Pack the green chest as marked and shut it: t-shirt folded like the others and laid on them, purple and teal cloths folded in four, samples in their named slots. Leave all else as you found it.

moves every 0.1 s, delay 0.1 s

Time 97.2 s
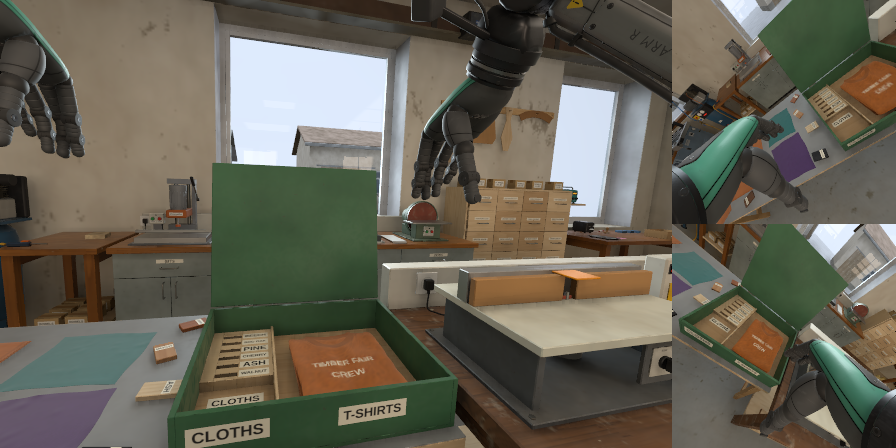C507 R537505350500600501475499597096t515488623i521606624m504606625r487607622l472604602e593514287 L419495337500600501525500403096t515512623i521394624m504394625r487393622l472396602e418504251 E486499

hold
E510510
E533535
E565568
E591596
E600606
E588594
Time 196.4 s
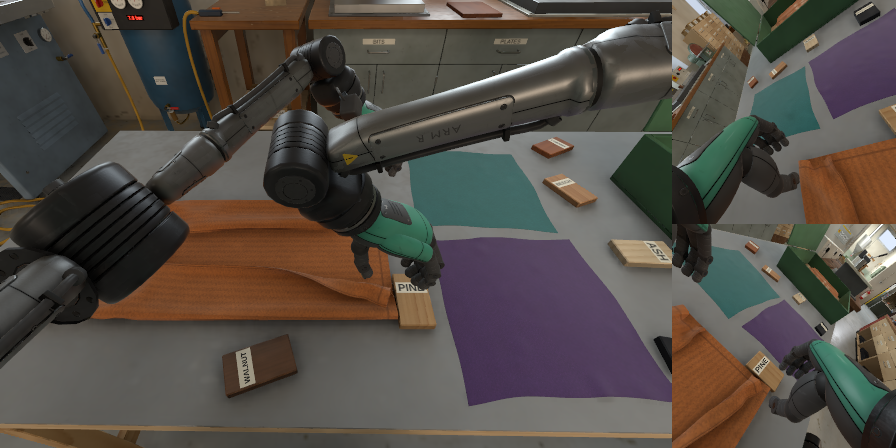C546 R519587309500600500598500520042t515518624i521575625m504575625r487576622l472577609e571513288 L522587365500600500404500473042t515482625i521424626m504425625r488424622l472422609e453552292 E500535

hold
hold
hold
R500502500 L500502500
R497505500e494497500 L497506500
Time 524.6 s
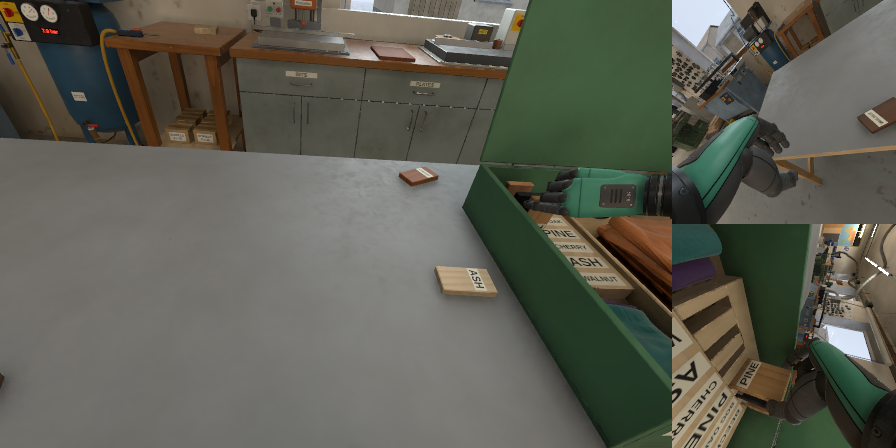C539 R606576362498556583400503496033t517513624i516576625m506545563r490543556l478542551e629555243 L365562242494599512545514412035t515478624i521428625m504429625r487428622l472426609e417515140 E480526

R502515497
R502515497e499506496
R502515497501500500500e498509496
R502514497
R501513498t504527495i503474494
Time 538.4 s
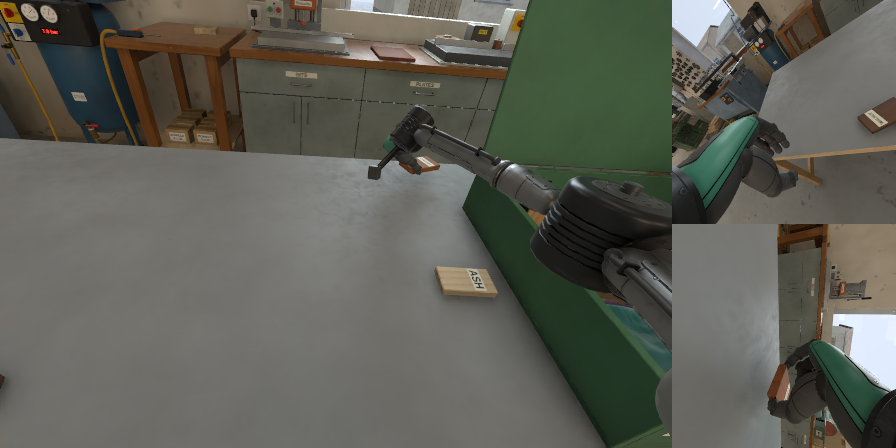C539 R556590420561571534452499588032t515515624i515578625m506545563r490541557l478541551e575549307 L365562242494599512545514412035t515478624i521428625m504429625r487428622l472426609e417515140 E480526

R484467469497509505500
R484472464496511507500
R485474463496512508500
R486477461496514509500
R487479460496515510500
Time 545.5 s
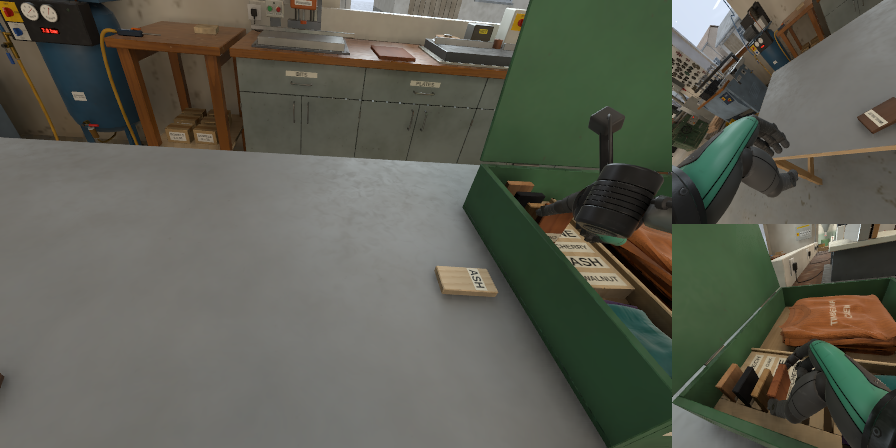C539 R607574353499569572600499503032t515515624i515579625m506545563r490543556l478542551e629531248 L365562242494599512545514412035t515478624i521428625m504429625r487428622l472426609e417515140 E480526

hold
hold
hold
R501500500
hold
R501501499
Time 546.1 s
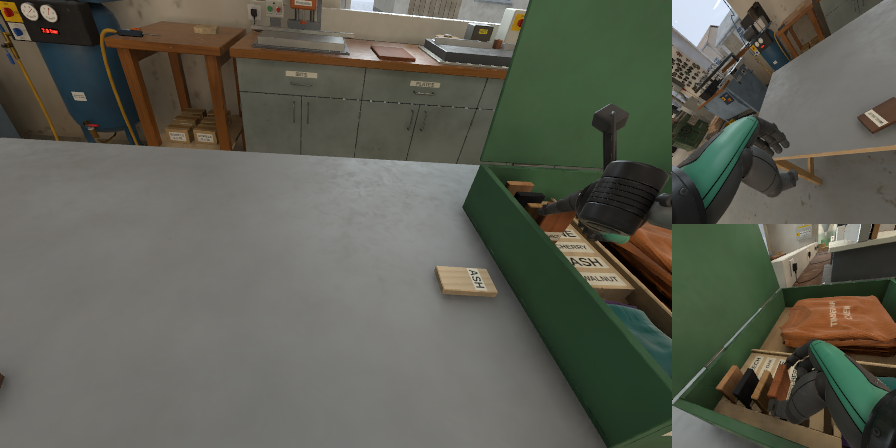C539 R608573353499569572600499503032t514515624i515579625m506545563r490543556l478542551e629531248 L365562242494599512545514412035t515478624i521428625m504429625r487428622l472426609e417515140 E480526

R500502499
R500504500
R500505500
R500506500
R500507500
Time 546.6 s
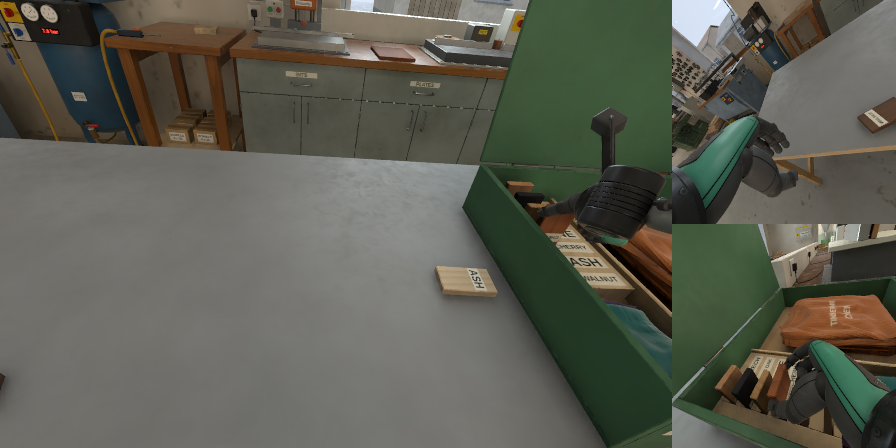C539 R608574353499569573600498503032t514515624i515579625m506545563r490543556l478542551e629531248 L365562242494599512545514412035t515478624i521428625m504429625r487428622l472426609e418515140 E480526

R501507501
hold
hold
E491500
E467500
E434500
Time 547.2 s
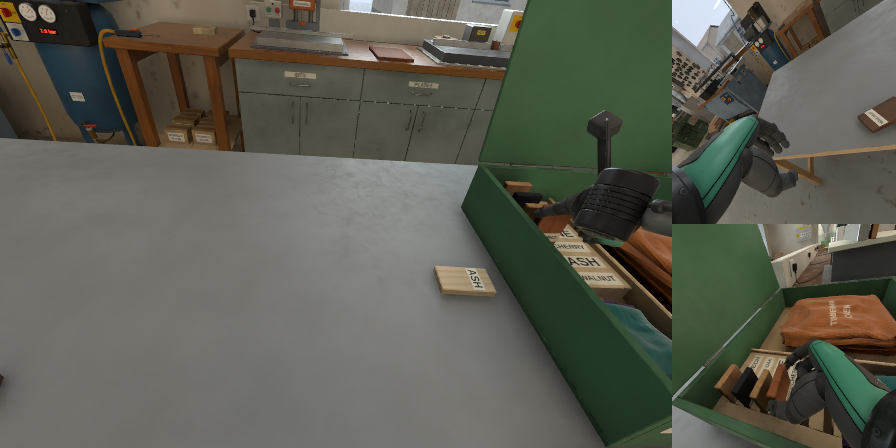C539 R606575354498568573600498504032t515514624i516578625m506545563r490543556l478542551e629531250 L365562240494599512547514413035t515478624i521428625m504429625r487428622l472426609e419515139 E479526

E404500
E391500
E400500
E430500
Rt502527494i502474494
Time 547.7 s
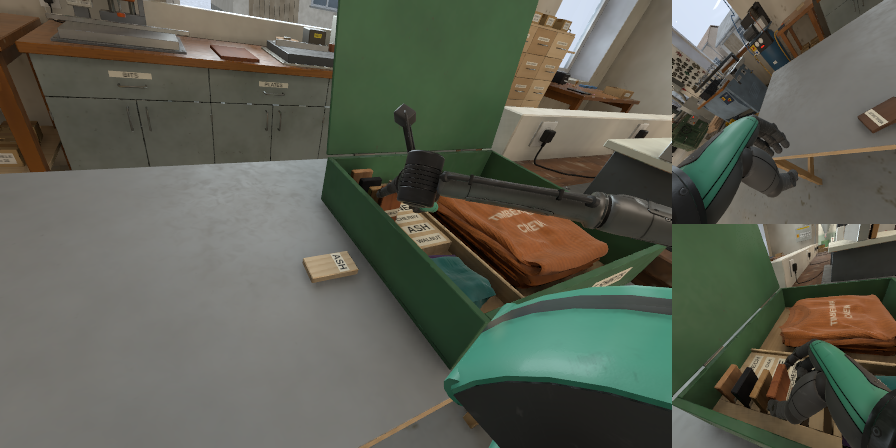C535 R539576387467568565588498547032t515514624i516578625m506545563r490543556l478542551e606532302 L372564178489599508580514442035t515478624i521428625m504429625r487428622l472426609e465516111 E453526

hold
hold
hold
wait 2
R500503501
R500501501
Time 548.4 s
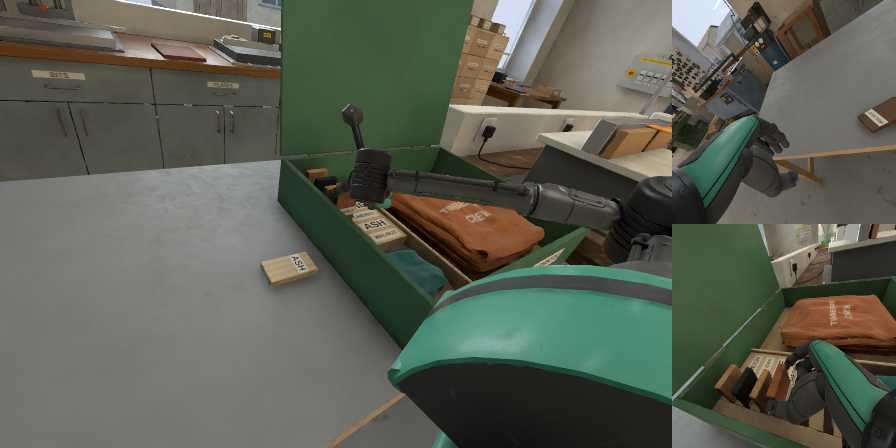C534 R525576389461568562583498555032t516514624i516577625m506545563r490543556l478542551e598533311 L377564167488599507585514449035t515478624i521428625m504429625r487428622l472426609e475517108 E448526

R500500501
R500500501
R499500500
hold
R499501499
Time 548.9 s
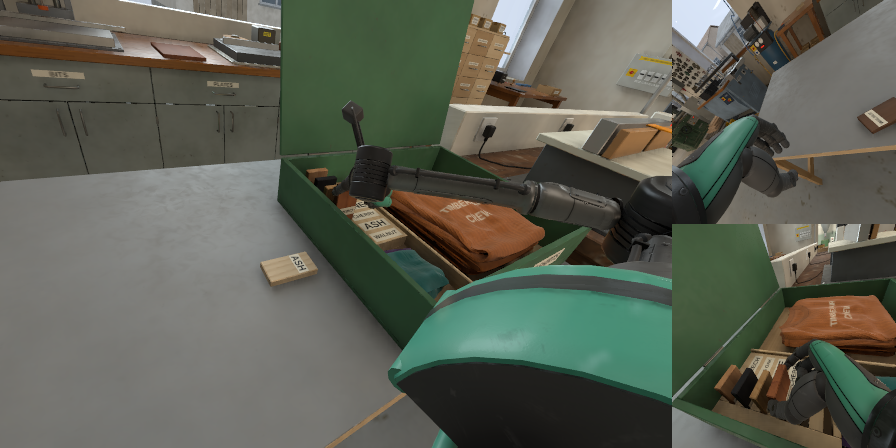C534 R525576389461569561583498555032t515514624i515578625m506545563r490543556l478542551e598533311 L377564167488599507585514449035t515478624i521428625m504429625r487428622l472426609e475517108 E448526

hold
R499502499
R499503500
hold
hold
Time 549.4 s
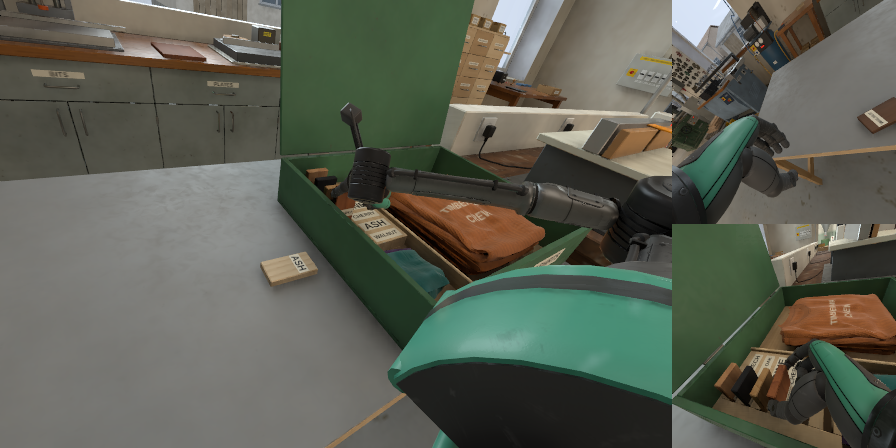C534 R524577389461569561583499555032t515514624i515578625m506545563r490543556l478542551e598533311 L377564167488599507585514449035t515478624i521428625m504429625r487428622l472426609e475517108 E448526

hold
R501501500
R501503500
R500506500
R500507500
R500508500
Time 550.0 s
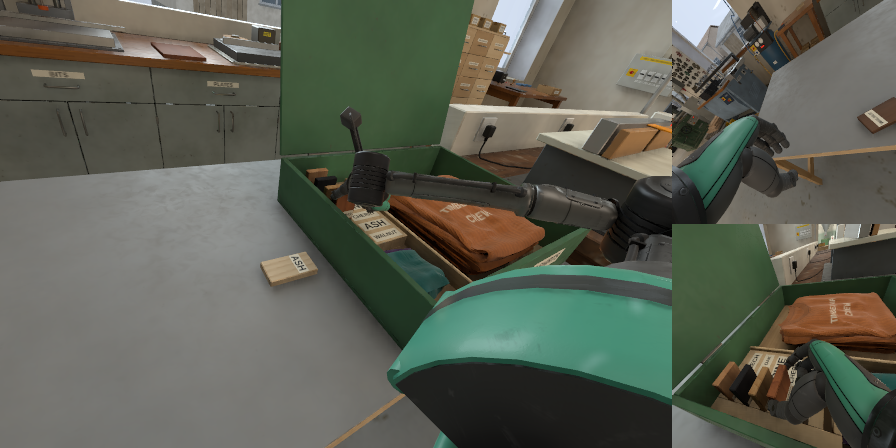C534 R524578389461569561583499555032t515514624i515578625m506545563r490543556l478542551e598533311 L377564167488599507585514449035t515478624i521428625m504429625r487428622l472426609e475517108 E448526

R501508500
R501508500
R500506500
hold
hold
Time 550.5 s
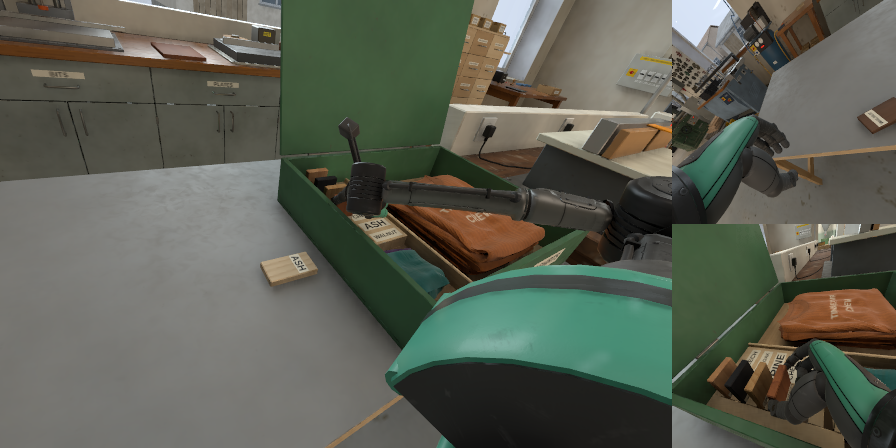C534 R525582389461569561583499555032t515514624i515578625m506545563r490543556l478542551e598533312 L377564167488599507585514449035t515478624i521428625m504429625r487428622l472426609e475517108 E448526

hold
Rt501514498i501487498
Rt499500500i500499500
Rt500499500i500501500
Rt500499500i500501500
Rt500499500i500502500
Rt500498500i500502500
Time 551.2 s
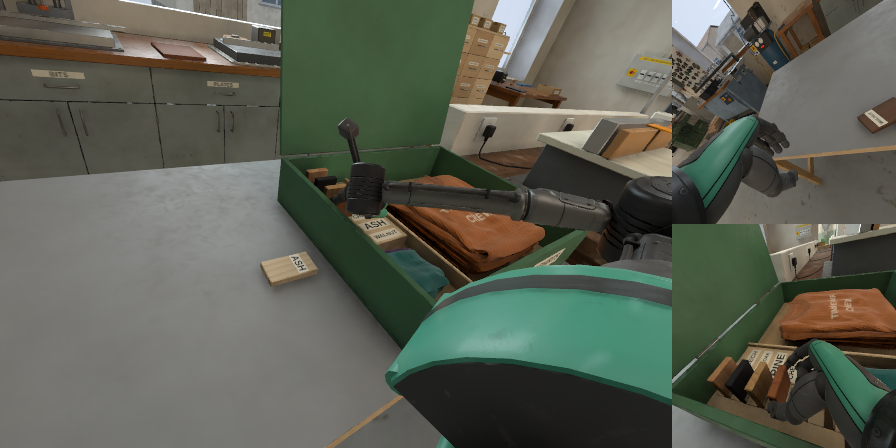C534 R525582389461569561583499555036t514512624i514580625m506545563r490543556l478542551e597533312 L377564167488599507585514449035t515478624i521428625m504429625r487428622l472426609e475517108 E448526

Rt501497500i501504500m500499504r500499502l500498503
Rt501498500m500498507r500498506
Rt501500500i501501500m500498507r500499505l501498506
Rm500500506r500499503l500500504
Rm500501505r500500502l500500502
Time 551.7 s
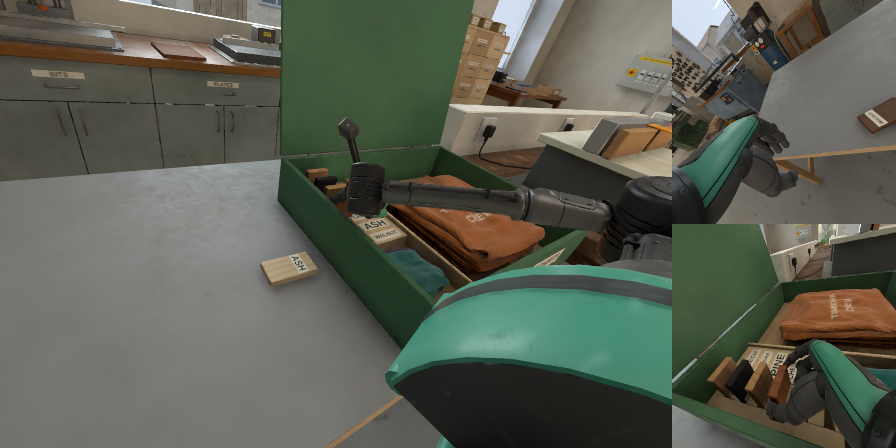C534 R525582389461569561583499555039t515509624i515584625m506543569r490541561l478540554e597533312 L377564167488599507585514449035t515478624i521428625m504429625r487428622l472426609e475517108 E448526

Rr500500502l500500502
Rr500500502
Rr500500502
R500497500r500500502l501500501
R500491500
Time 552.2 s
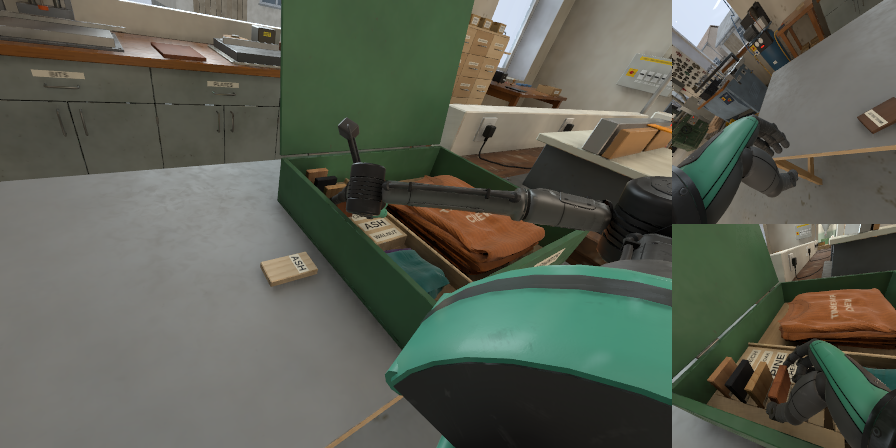C534 R525582389461569561583499555038t515510624i515583625m506544574r490541564l478540558e597533312 L377564167488599507585514449035t515478624i521428625m504429625r487428622l472426609e475517108 E448526

R500481500r500499502l500500501
R500471500l500499501
R499464499499499500500
R496458497498497499500
R491461494496494497500e499503501
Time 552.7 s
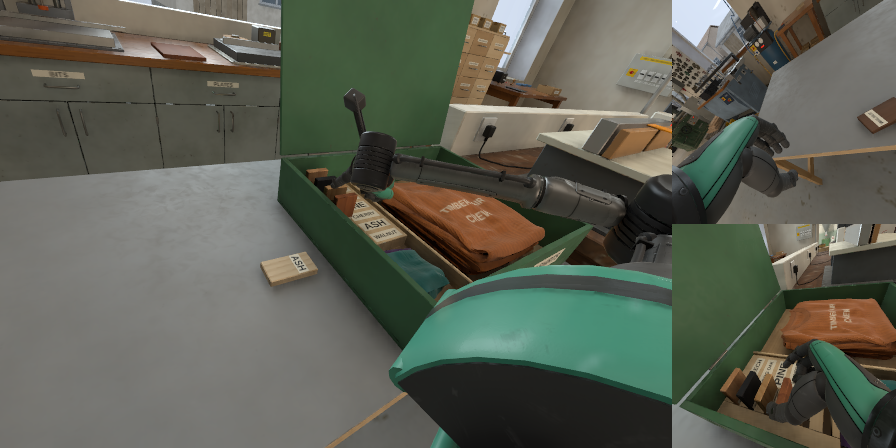C534 R524570389460569560583499556038t515510624i515583625m506544574r490540566l479539560e599532311 L377564167488599507585514449035t515478624i521428625m504429625r487428622l472426609e475517108 E448526

R484470489493490494500e495506506
R479481486491488492500
R479489484490487491500
R480493483490486491500
R482495482491486490500
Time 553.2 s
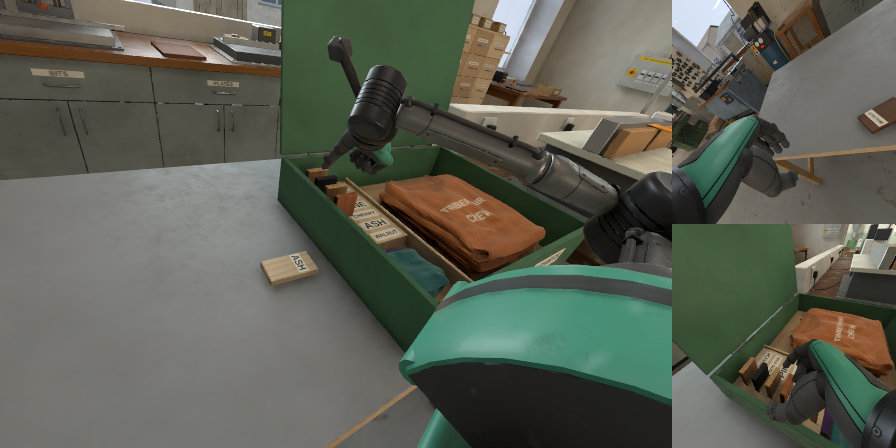C534 R516558381460581543572498570038t515510624i515583625m506544574r490540566l479539560e596534313 L377563167488599507585514449035t515478624i521428625m504429625r487428622l472426609e475517108 E448526

R484497482491486490500
R485499482491486489500
R487499483492486489500
R488500483493487489500
R490500483493487488500
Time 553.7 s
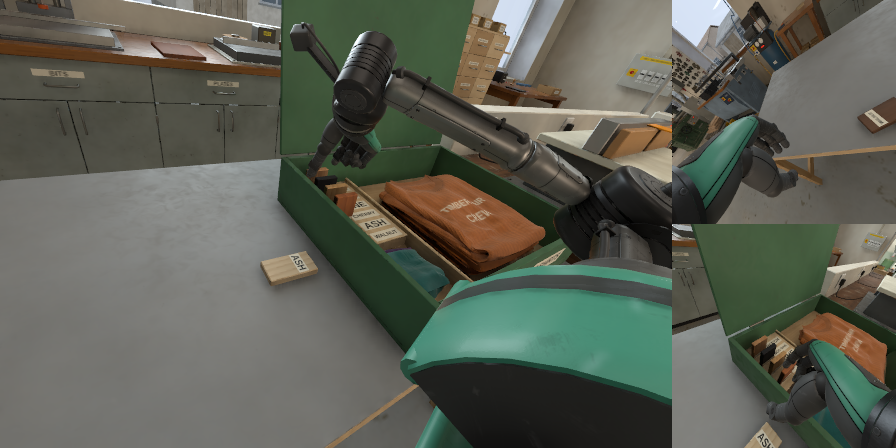C534 R509558372469593521552498585038t515510624i515583625m506544574r490540566l479539560e591536318 L377563167488599507585514449035t515478624i521428625m504429625r487428622l472426609e475517108 E448526

R490502482493487488500
R491503483494487488500
R493504483495486487500
R494505484495486487500
R494506484496487487500
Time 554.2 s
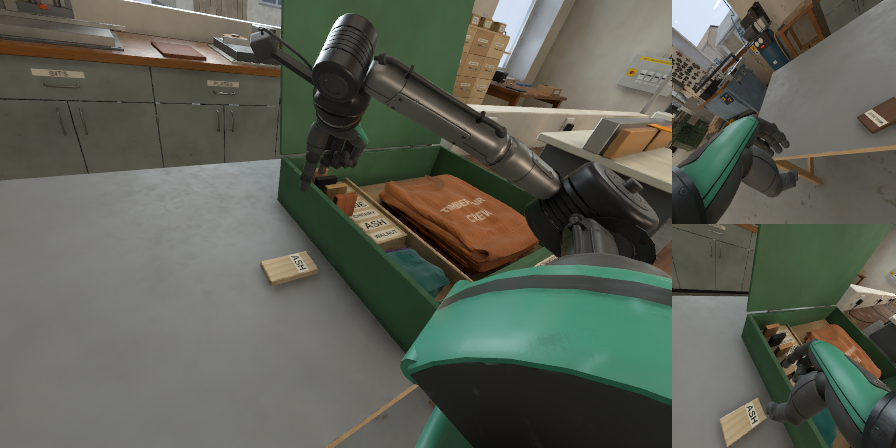C534 R505559362487599506531498595038t515510624i515583625m506544574r490540566l479539560e585538323 L377563167488599507585514449035t515478624i521428625m504429625r487428622l472426609e475517108 E448526

R494506484497487487500
R495506485497487486500
R495506486497487486500
R495506488498487486500e488501508
R495506489499487487500e490495506
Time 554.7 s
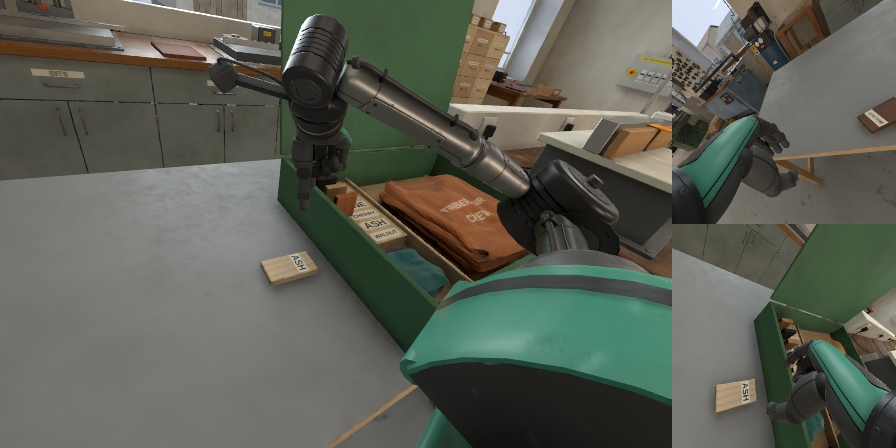C534 R503563355510600500509499600038t515510624i515583625m506544574r490540566l479539560e579540327 L377563167488599507585514449035t515478624i521428625m504429625r487428622l472426609e475517108 E448526

R495505490500487487500e492490505
R495505490500487486500e491487504 Le499498500
R494505492501486486500e489487505
R494505494502487486500e489488504 Le500500501
R493506495502487486500e488491505
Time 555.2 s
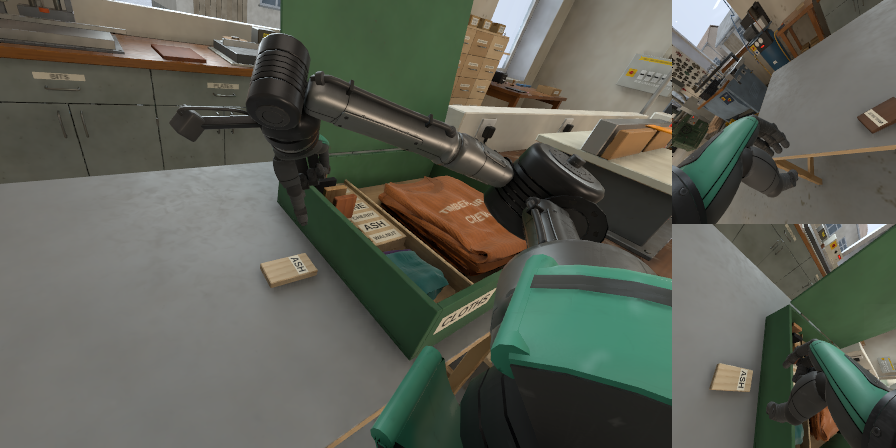C534 R501566351533594506485499599038t515510624i515583625m506544574r490540566l479539560e573537330 L377564167488599507585514449035t515478624i521428625m504429625r487428622l472426609e475517108 E448526

R492505496503487487500e486491505
R491506496503487487500e486492505 Le501503500
R490507497504487487500
R489509498505487487500
R486511499505487487500
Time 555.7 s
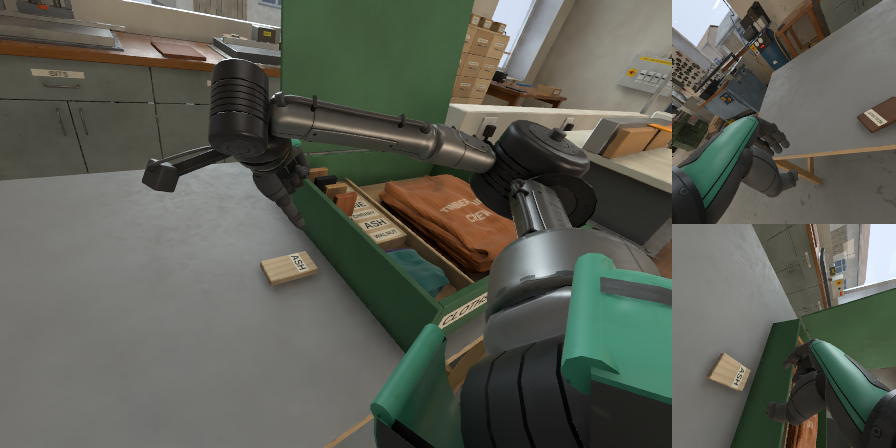C534 R498568349551583520464500593038t515510624i515583625m506544574r490540566l479539560e567531332 L377564167488599507585514449035t515478624i521428625m504429625r487428622l472426609e475516108 E448526

R485517498506487487500
R487526499505489490500
R491537499504492493500
R496542500
R499541500e492508502
